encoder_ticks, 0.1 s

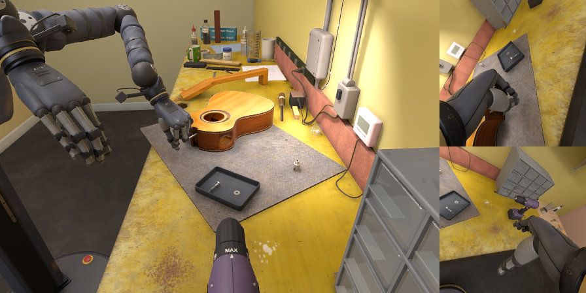R joints 105 10 -91 101 -112 90 -88, 505 64 259, 0 0 -100, 100 0 0, 96, tips 15 -12 123, 21 106 124, 4 106 125, -13 107 122, -28 104 102. L joints 47 92 -72 127 44 -41 50, 423 372 59, 1 3 -100, -99 11 0, 0, tips 15 -38 125, 17 -52 126, 6 -44 74, -10 -40 66, -21 -39 60. Torso joints 771. Camera 925 -146 495, -47 70 -53, 84 53 -4
3243,2159,1012,3201,772,3068,1046,96,15,-12,123,21,106,124,4,106,125,-13,107,122,-28,104,102,2581,3090,1226,3491,2550,1578,2615,0,15,-38,125,17,-52,126,6,-44,74,-10,-40,66,-21,-39,60,771

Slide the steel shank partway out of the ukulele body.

3243,2159,1012,3201,772,3068,1045,96,15,-12,123,21,106,124,4,106,125,-13,107,122,-28,104,102,2583,3090,1233,3491,2536,1545,2601,10,15,-29,125,15,-67,127,6,-44,74,-10,-40,66,-21,-39,60,771
